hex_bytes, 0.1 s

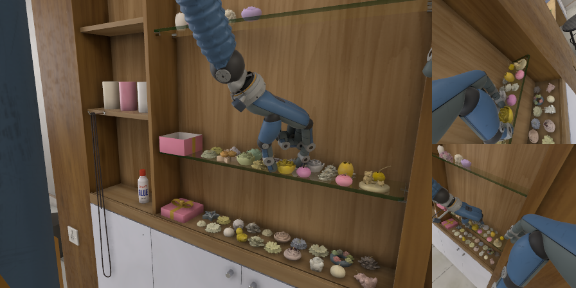R 342 -22 411, -24 97 9, 34 0 94, 154, tips 26 -17 196, 37 167 198, 7 168 200, -22 168 194. L 193 226 775, 8 95 29, -99 12 -12, 26, tips 27 -39 198, 27 -114 199, 11 -69 112, -19 -65 99. Camera 509, 0 22 98, 100 0 0

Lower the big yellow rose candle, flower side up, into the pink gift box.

8008008008008008000008008008008008008008008008008008008007D27EB757800800800EC38008008008008008008007FD7EA800800800
